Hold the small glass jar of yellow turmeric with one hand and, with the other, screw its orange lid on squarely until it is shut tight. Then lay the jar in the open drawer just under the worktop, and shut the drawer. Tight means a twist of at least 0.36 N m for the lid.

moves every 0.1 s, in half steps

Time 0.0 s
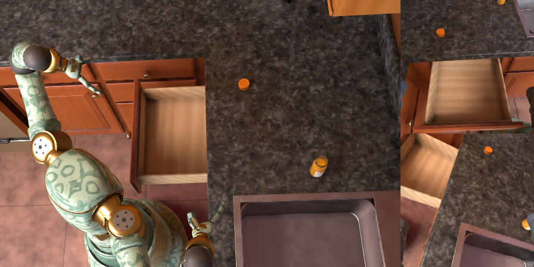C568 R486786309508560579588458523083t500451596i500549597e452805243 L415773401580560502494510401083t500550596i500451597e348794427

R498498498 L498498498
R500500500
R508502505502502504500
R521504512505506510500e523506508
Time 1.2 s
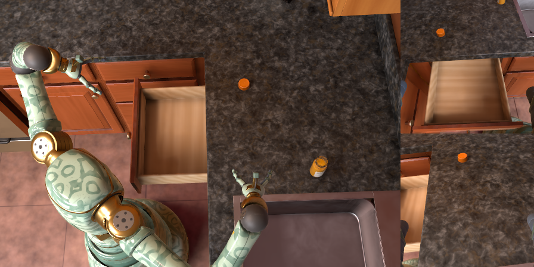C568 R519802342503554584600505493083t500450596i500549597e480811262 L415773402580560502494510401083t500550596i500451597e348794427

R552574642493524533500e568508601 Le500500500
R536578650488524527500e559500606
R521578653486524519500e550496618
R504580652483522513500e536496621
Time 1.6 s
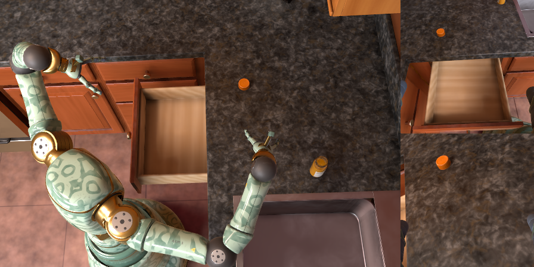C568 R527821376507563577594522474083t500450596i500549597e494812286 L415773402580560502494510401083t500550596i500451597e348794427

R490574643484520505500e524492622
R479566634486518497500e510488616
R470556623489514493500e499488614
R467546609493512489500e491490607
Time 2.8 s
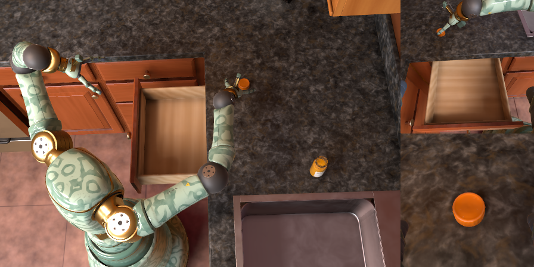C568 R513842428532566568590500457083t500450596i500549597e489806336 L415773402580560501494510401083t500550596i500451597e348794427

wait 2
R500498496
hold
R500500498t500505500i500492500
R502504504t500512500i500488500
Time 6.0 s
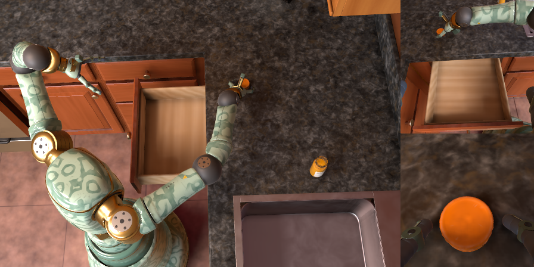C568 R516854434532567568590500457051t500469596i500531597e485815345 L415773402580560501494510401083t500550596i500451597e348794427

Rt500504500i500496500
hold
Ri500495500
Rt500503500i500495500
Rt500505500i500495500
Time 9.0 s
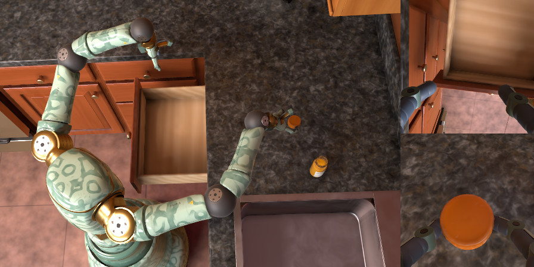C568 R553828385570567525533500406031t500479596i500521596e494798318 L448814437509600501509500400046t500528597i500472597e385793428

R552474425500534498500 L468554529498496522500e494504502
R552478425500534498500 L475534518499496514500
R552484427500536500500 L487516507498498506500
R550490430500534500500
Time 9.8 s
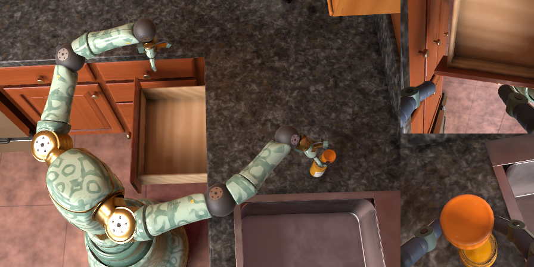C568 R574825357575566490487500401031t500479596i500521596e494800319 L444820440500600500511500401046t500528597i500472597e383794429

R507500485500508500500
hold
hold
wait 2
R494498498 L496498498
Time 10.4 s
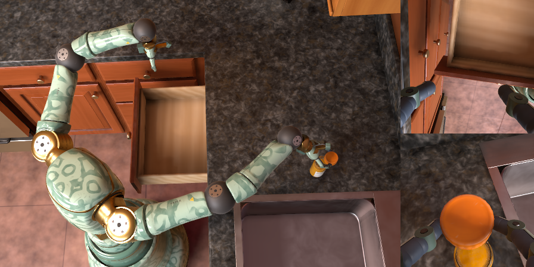C568 R575825356574566488485500401031t500479596i500521596e494800320 L443820440500600500511500401046t500528597i500472597e383794429

R492498499
L496498498
hold
hold
hold
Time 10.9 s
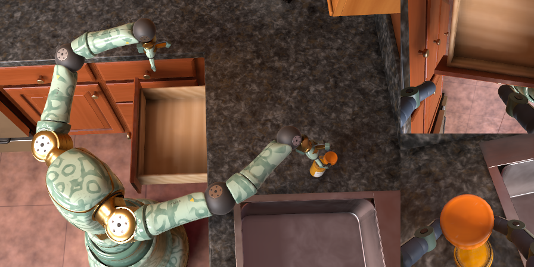C568 R575825356574566488485500401031t500479596i500521596e494800320 L443820440500600500511500401046t500528597i500472597e383794429

R492502499
R488504499
R486502497
R484502497
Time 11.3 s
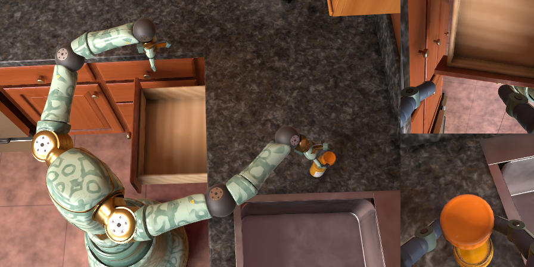C568 R573826356574566488485500401031t500479596i500521596e494800318 L443820440500600500511500401046t500528597i500472597e383794429

R484504497
R486504497
R488504499
R488504499
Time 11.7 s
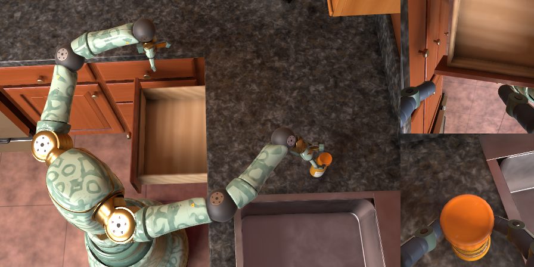C568 R571827356574566489485500401031t500479596i500521596e495799315 L443820440500600500511500401046t500528597i500472597e383794429

R488504497
R490506497
R492508499
R494508498
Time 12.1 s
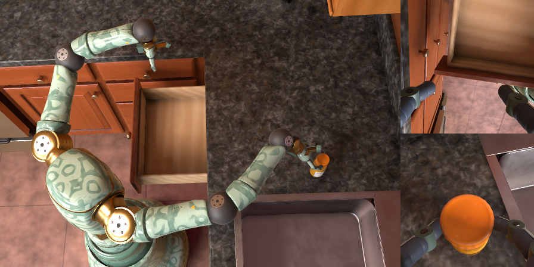C568 R570829356574566488485500401031t500479596i500521596e495800313 L443820440500600500511500401046t500528597i500472597e383794429

R496508498
R496508498
R496510498
R498510498
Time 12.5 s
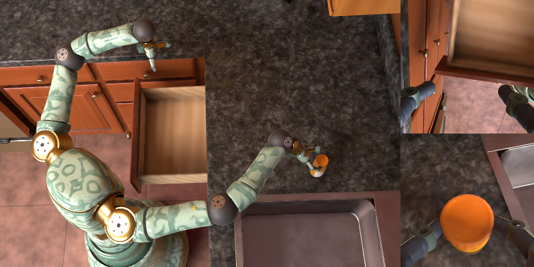C568 R569831356574566488485500401031t500479596i500521596e495801313 L443820440500600500511500401046t500528597i500472597e383794429

R498506498
hold
hold
Rt500535478i500456464 L498500498500458500500
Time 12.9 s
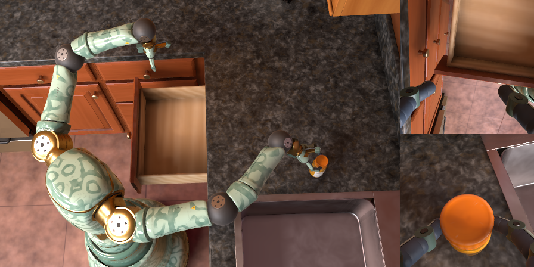C568 R570832356574566488485500401031t500479596i500521596e495801313 L443820440500600500511500401046t500528597i500472597e383794429

Rt500517494i500473489 L498498498500416500500
Rt500499500i500500501 L498498498500404500500
Rt500497500i500502500 L498500498500402500500
R498506498499502492500t500496500i500504500 L498500498500402500500
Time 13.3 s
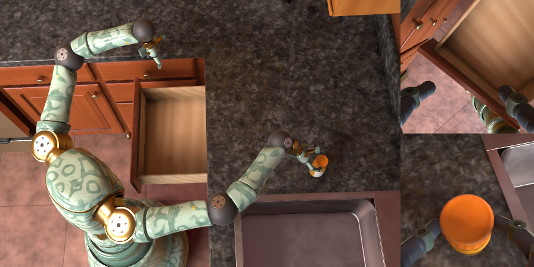C568 R570832356574566488485500401036t500476596i500523597e495801313 L443820440500600500572500430046t500528597i500472597e383794429

R498512498497504484500t500489501i500511500 L498498498500402500500e504490496
R500516498494506476500t500489501i500512500 L498498498500402500500
R500518498494506470500t500493500i500508500 L498498498500402500500
R500520498493508468500t500498500i500503500 L496498498500402500500
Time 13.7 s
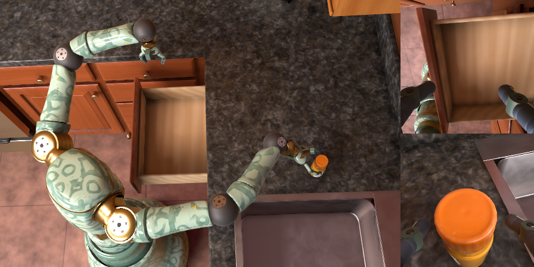C568 R570835356584552483481499402057t500466596i500534597e495803313 L443820440500600500600500498046t500528597i500472597e382792428

R502520498493508468500 L496498498500400498500
R502522498493508466500 L498498498500400498500
R502524498493510466500i500499500 L498500498500402500500e506490496
R506532496491510469500 L498500498498402500500
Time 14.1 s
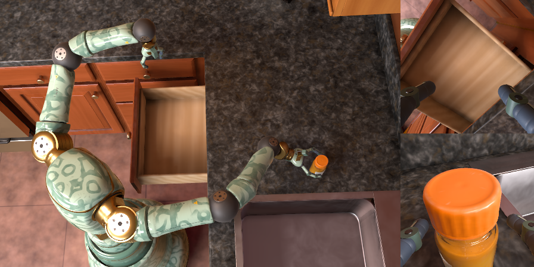C568 R571840355592529475474500404057t500466596i500534597e496808317 L443820440500600500574500567046t500528597i500472597e382790428

R508538495492512473500t500506500i500495500 L498498498500402500500
R508536495494510478500t500505500i500495500 L498498498500402500500
R510528495495508484500i500495500 L498498498500402500500
R513520493497506490500i500495500 L496498498500402500500
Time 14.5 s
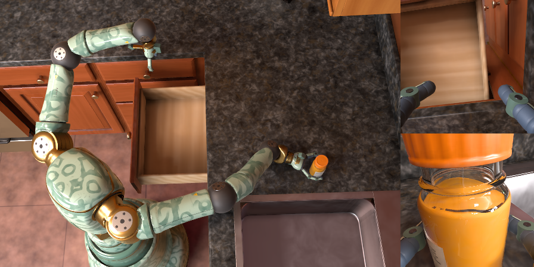C568 R574848355594511467467500406048t500471596i500529597e494818326 L443820440500600500509500600046t500528597i500472597e382789427

R513512491t500501500i500495500 L496498498500402500500e503488494
R507504491i500495500 L498500498500402498500
Rt500497500i500495500 L498498498500402498500
Ri500495500 L498498498498402500500
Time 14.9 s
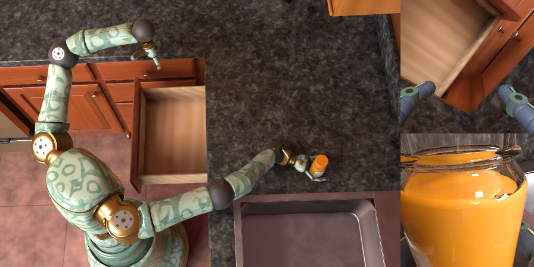C568 R577850353593509466466500406042t500471597i500524597e493821328 L443820440501600500438500579046t500528597i500472597e381786426

R496498498i500495500 L498498498498408500500
Ri500495500 L498500498500442500500
Ri500495500
Ri500495500 L498498498
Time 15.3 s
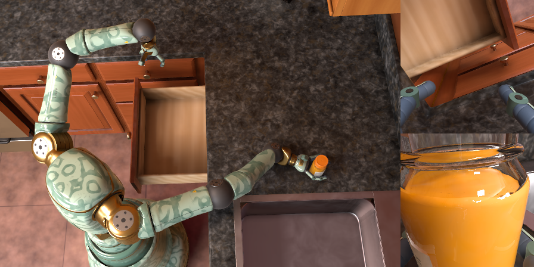C568 R577850354593509466466500406039t500468596i500518597e493822329 L443820440501600500410500545046t500528597i500472597e381785426

Ri500495500
Ri500495500
Ri500495500
Ri500495500
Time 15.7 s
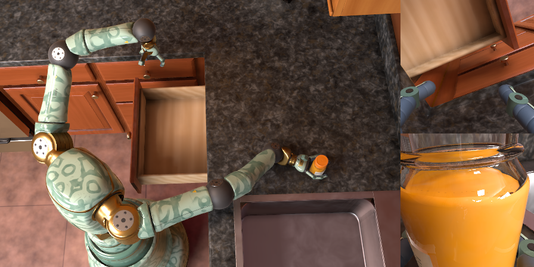C568 R577850354593509466466500406034t500468596i500513597e493822329 L443820440501600500411501545046t500528597i500472597e381785426

Ri500495500
Ri500495500
Ri500495500
Ri500495500
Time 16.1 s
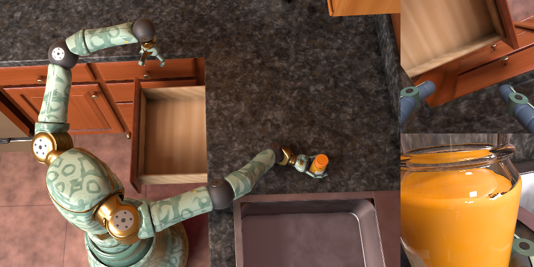C568 R577850354593509466466500406029t500468596i500508597e493821329 L443820440501600500411501545046t500528597i500472597e381785426

Ri500494500
Rt500503500i500498499
Rt500515498i500483490
Rt500531490i500469471
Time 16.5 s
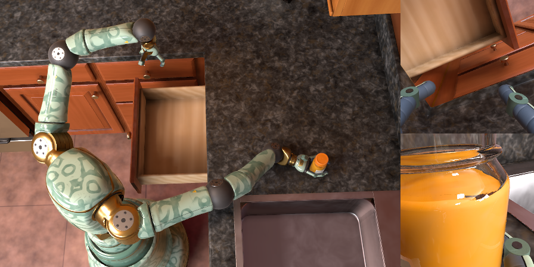C568 R577850354593509466466500406018t500472596i500501595e493821329 L443820440501600500411501545046t500528597i500472597e381785426

Rt500539478i500466452
Rt500533478i500472458
Rt500526484i500474467
Rt500525486i500474469
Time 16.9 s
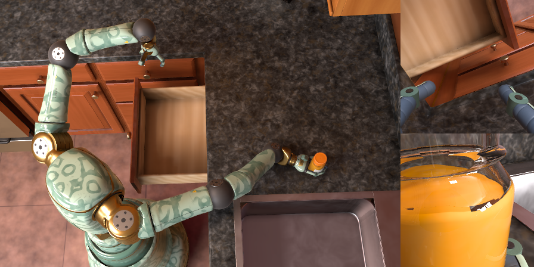C568 R577850354593509466466500406000t500486592i500492588e493822329 L443820440501600500411501545046t500528597i500472597e381785426

hold
Ri500473467
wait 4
R496496496
hold
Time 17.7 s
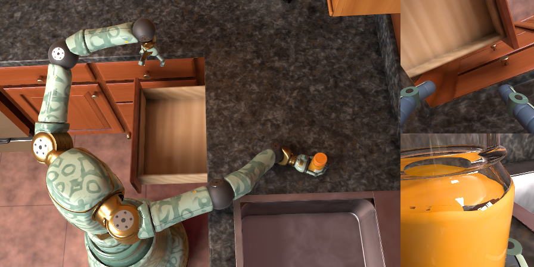C568 R577850353593509466466500406000t500486593i500493589e493821329 L443820440501600500411501545046t500528597i500472597e381785426

Rt500525484
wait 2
R481478508500498498500
R463462519500496498500
R445460535500496500500
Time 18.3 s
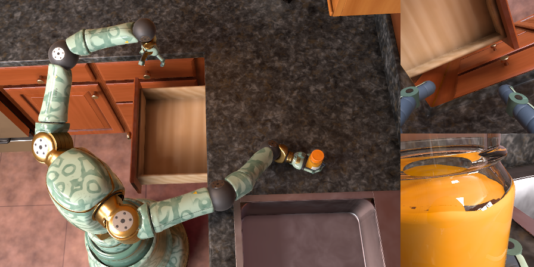C568 R573846356594508467467500406000t500487593i500493589e494817326 L443820440501600500411501545046t500528597i500472597e381785426

R430466550500496500500
R421478561e491474533
R417490565500502500500i500473468e484488545
R417496565e480498552
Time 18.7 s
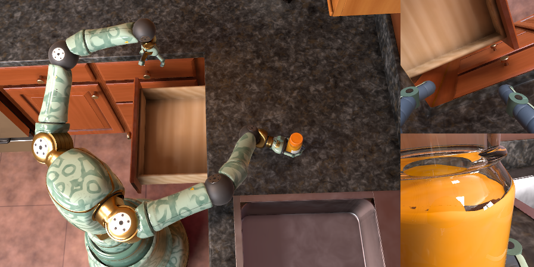C568 R557842369595508468468500405000t500487593i500493589e492811330 L443820440501600500411501545046t500528597i500472597e381786426

R417498563e478504554
R415498563500498500500
R413500561500494500500
R413498559502490500500
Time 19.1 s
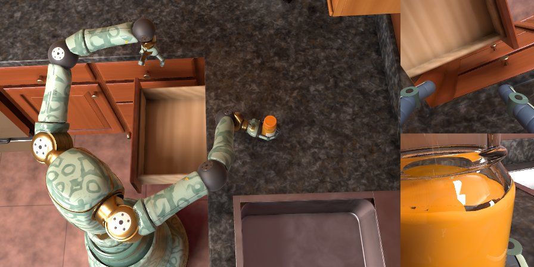C568 R538842384595508470470500405000t500487592i500493589e488810340 L443820440501600500411501545046t500528597i500472597e381785426

R412496555502488500500
R412496553500484500500
R410498552500480500500e468490545
R410502550500478500500e464488545
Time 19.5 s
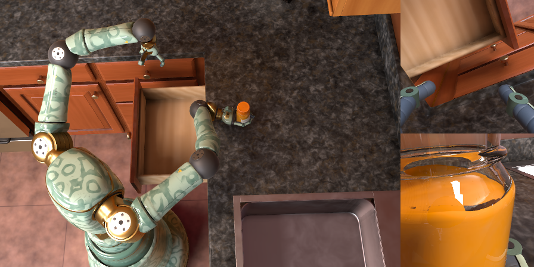C568 R519842397598508482482500402000t500487592i500493589e482808348 L443820440501600500411501545046t500528597i500472597e381785426

R410504550500478500500e463496541
R410510550500476500500e456496546
R410516548500476500500t500525483i500473469e453498542 L502498494
R411522545500476502500 L519500482
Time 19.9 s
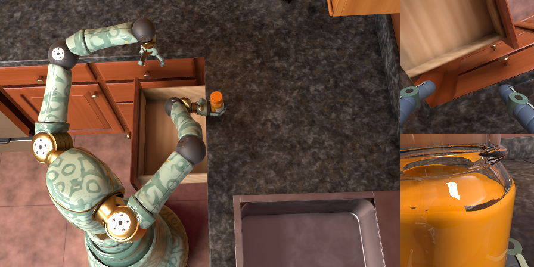C568 R499844409600508500500500400000t500487592i500493589e473807358 L443820440501600500411501545046t500528597i500472597e381785426

R413528543500474502500 L539504467500498500500
R419530541502474500500 L562506451
R425530538502478500500 L575508440
R442524529500482500500 L577508435502498500500e577498466
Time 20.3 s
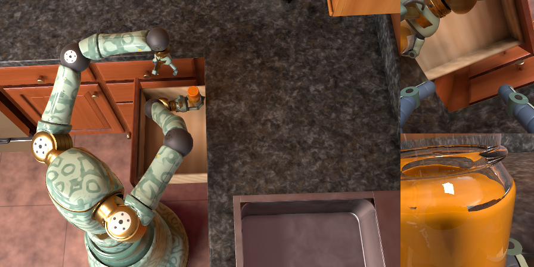C568 R480851419598508519519500402000t500487592i500493589e463812365 L456822431501600500410501544046t500528597i500472597e393785422

R461516517500488500500 L571510440e575502464
R482506505500494500500 L551516458e556508473
R494502500 L526522478
R498498498 L509514489
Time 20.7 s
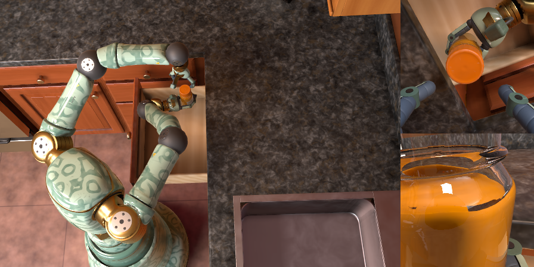C568 R475854422597508524525500403000t500487592i500493589e460814367 L467826422501600501410500543046t500528597i500472597e404785416

hold
hold
hold
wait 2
R504500498i500473470
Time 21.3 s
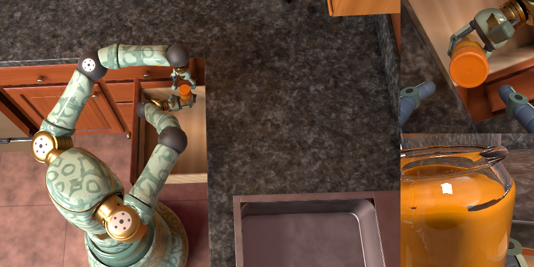C568 R475854422597508524524500403000t500487592i500493589e460814367 L468826422501600500410500543046t500528597i500472597e404786416

L500498496
R502498496
hold
hold
L498516496
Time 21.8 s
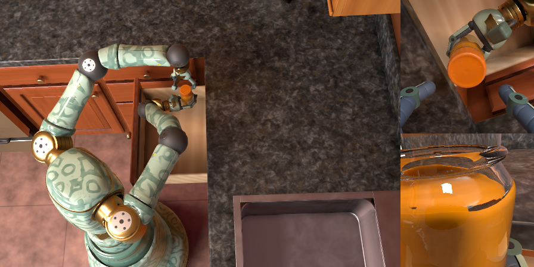C568 R476854422597508524524500403000t500487592i500493589e460814367 L468826421501600500410500543046t500528597i500472597e404786416

L496532496
R500498498 L496532496
L496526496
L498522496
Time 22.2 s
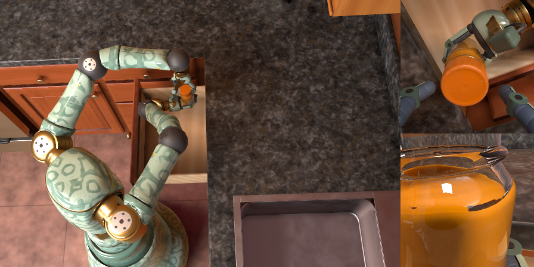C568 R476854422597508524524500403000t500487592i500493589e460814367 L467833421501600500410500543046t500528597i500472597e403788418

L500518496
L500510498
hold
hold
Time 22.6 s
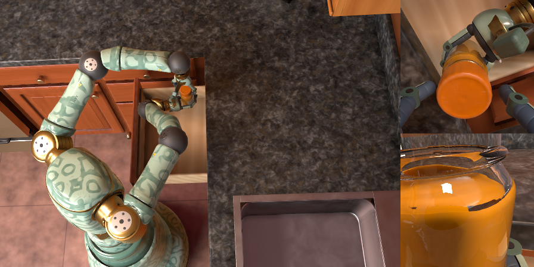C568 R476854422597508524524500403000t500487592i500493589e460814367 L467836421501600500410500543046t500528597i500472597e404789419

Lt500495500i500505500
hold
Li500505500
Lt500495500i500505500
Ri500473471 Lt500494500i500500499
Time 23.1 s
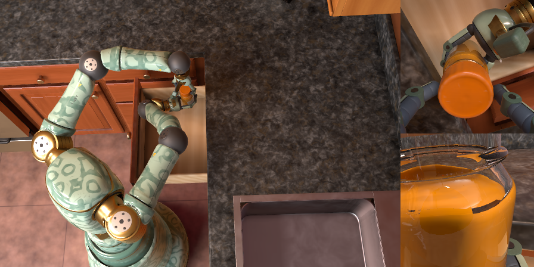C568 R476854422597508524524500403000t500487592i500493589e460814367 L467836421501600500410500543036t500523597i500476597e404789419

Li500499500
Lt500484495i500525492
Lt500471484i500544473
Lt500463471i500548453
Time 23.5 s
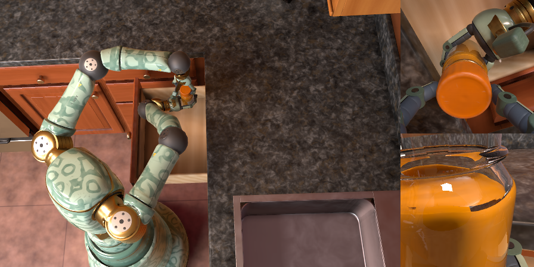C568 R476854422597508524524500403000t500487592i500493590e460814367 L467836421501600500410500543032t500519596i500477596e404789419

Li500547454
Li500547453
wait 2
L498498496500514500500
L498498498500540500500
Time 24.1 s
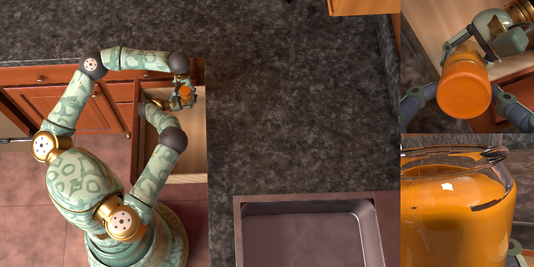C568 R476854422597508524524500403000t500487592i500493590e460814367 L467836421501600500412500547031t500519596i500477596e403789419

L500500498500566500500
L500500498500586500500
L500500498500598500500
L502502498500604500500
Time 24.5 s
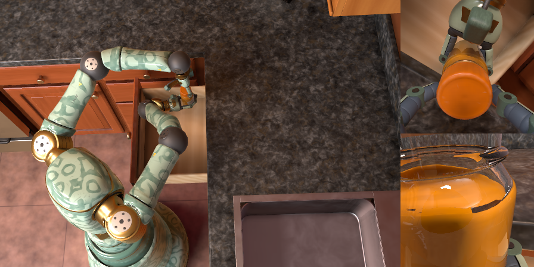C568 R476854422597508524524500403000t500487592i500493590e460814367 L467836422501600500455501590031t500520596i500477596e404792420

L502502498502606500500t500463471i500546455
L500502496502608500500
L500500496500608502500
L500500496500608502500
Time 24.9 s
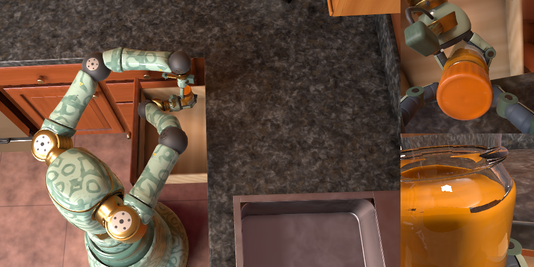C568 R476854422597508524524500403000t500487592i500493590e460814367 L468836422500600500535500594031t500520595i500478595e404795420

L502502496502608500500
L500500494502606500500
L500500494500606500500
Rt500525482i500473472 L500502494500608500500
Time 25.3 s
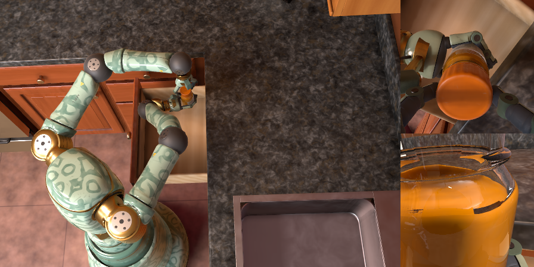C568 R476854422597508524524500403000t500487592i500493590e460814367 L468837421500600500592500539031t500519595i500477595e405797421

L500502496502608502500
L500500494502608502500t500464474
L498500494500608500500
L498500496500608500500
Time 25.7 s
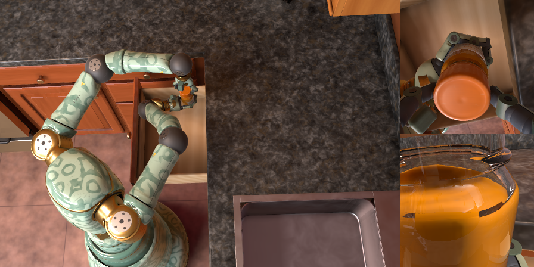C568 R476854422597508524524500403000t500487592i500493590e460814367 L468837421500600501591500459031t500518594i500476595e405799421

L498500496502606500500
L498500496502606500500
L498500496500608500500
L498502496500608502500
